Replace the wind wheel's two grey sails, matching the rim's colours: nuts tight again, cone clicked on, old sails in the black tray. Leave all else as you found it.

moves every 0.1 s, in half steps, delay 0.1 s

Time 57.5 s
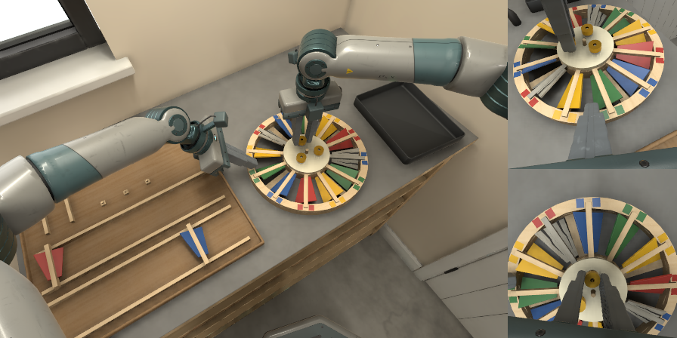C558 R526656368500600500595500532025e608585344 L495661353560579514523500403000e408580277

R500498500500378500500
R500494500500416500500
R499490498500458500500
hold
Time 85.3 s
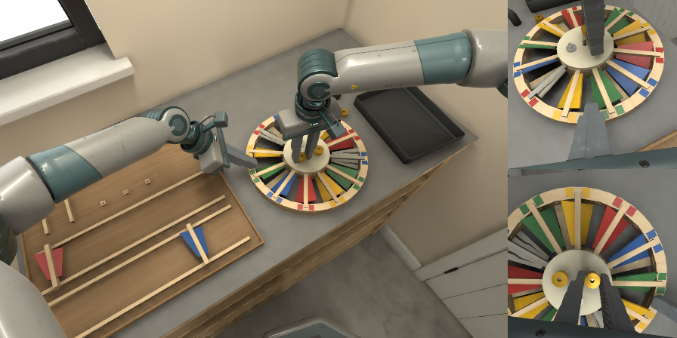C558 R525657355500600500408500460024e608576343 L494661353560579514523500403000e408580277

R500498500501358502500
R500498500500358500500
R499498498500360500500
R499498498500360500500
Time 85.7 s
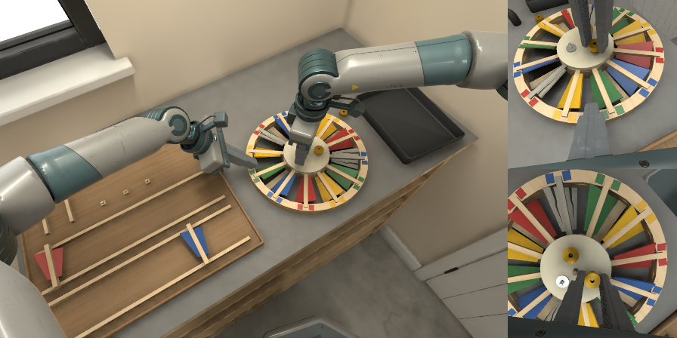C558 R525657355500600500470500404024e608577343 L494661353560579514523500403000e408580277

R499498498500360500500e498508501
R499498498500360500500
R499498498500360500500
R499498498500360500500
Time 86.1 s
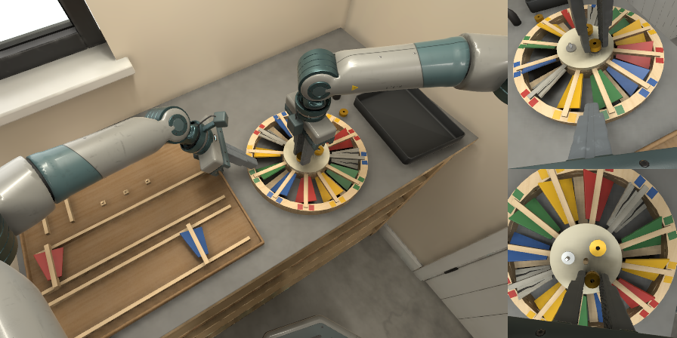C558 R525657355500600500552500415024e608579343 L494661353560579514523500403000e408580277

R499498498500358500500e498508501
R499498498500358500500
R499498498500366500500
R501498497500408500500
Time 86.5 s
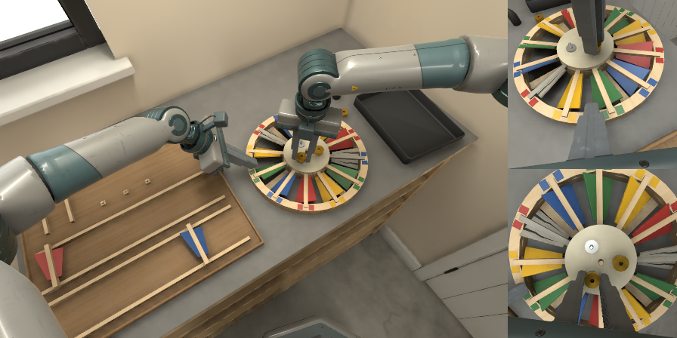C558 R525657356500600500600500495024e609580343 L494661353560579514523500403000e408580277

R501498497500454500500
R501498497500486500500
hold
hold
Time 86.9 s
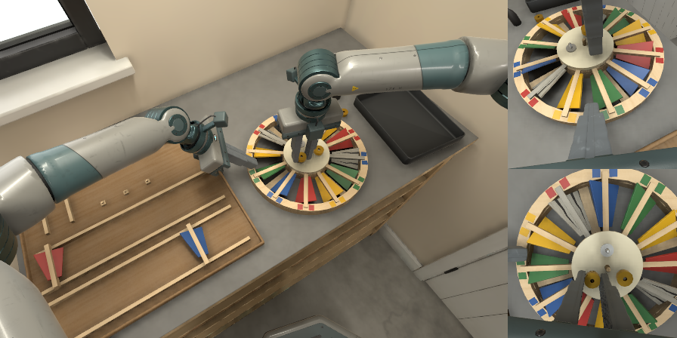C558 R525657356500600500597500525024e609581343 L494661353560579514523500403000e408580277

R501498497500500500510
R501498497500500500508
hold
hold
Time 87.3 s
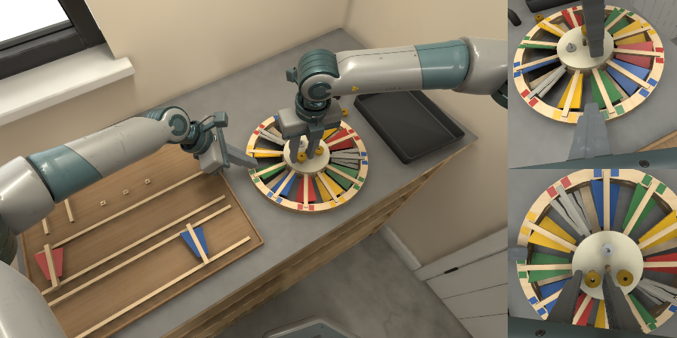C558 R525657355500600500597500525032e609581343 L494661353560579514523500403000e408580277

hold
R500496500
R500492500500508500500
R500490500500548500500
R501494497500594500500e496490500
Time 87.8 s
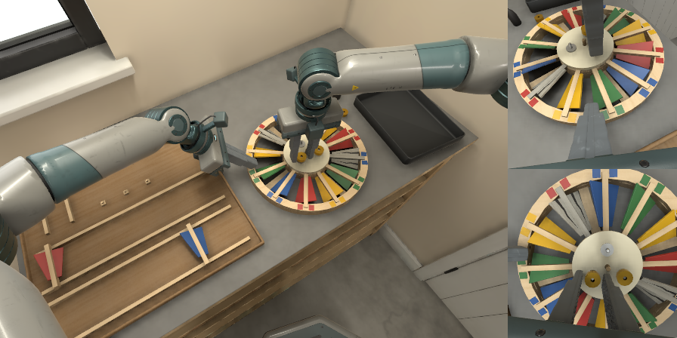C558 R525656355500600500598500522032e609581343 L494661353560579514523500403000e408580277

R501496497500626500500
R501498497498636501500
R501500497498640501500
R502500499500640500500e496494500
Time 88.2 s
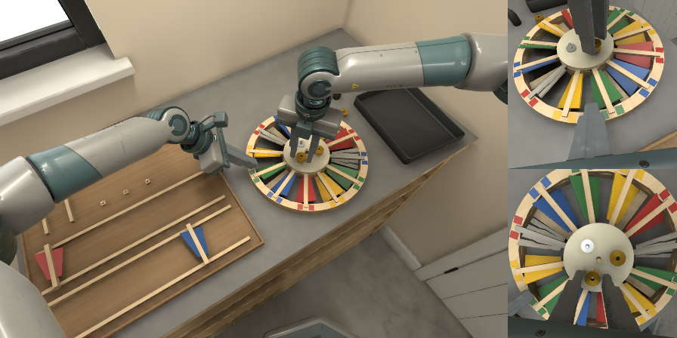C558 R525656355500600500581500442032e609579343 L494661353560579514523500403000e408580277

R502500499500640500500
R500498500500640500500
R500498500500640500500
R500498500500640500500e497490499
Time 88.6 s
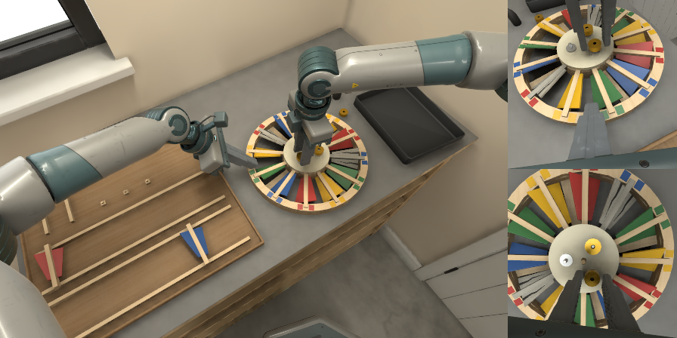C558 R525656355500600500509500400032e608577343 L494661353560579514523500403000e408580277

R501498497500640500500
R501498497500640500500
R501500497500640500500
R502500499500640500500
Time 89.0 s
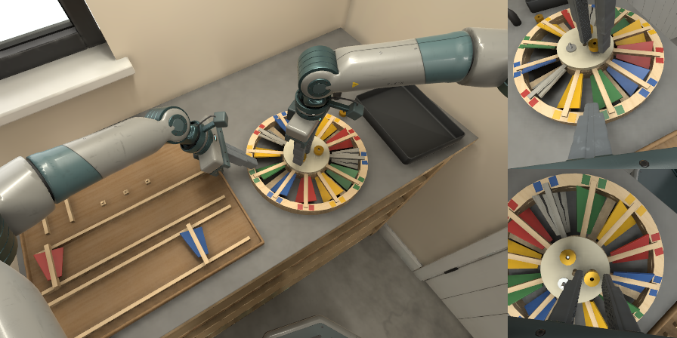C558 R525656355500600500431500428032e608576343 L494661353560579514523500403000e408580277

R502498499500640500500e497488499
R500498500500640500500
R500498500502640499500
R499500498500640500500
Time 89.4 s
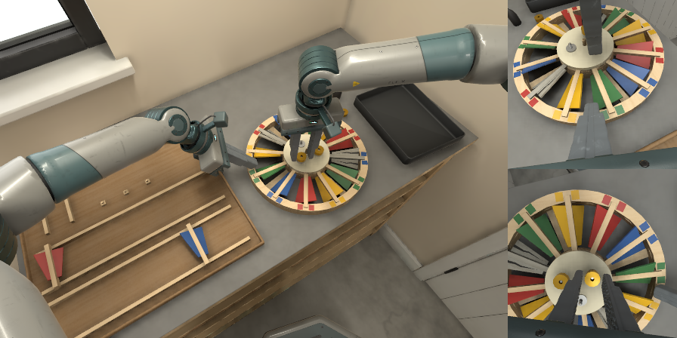C558 R525656355500600500400500494032e608574343 L494661353560579514523500403000e408580277

R502498499500640500500
R502498499500640500500e495486498
R502498499500642500500
R501500497500634500500
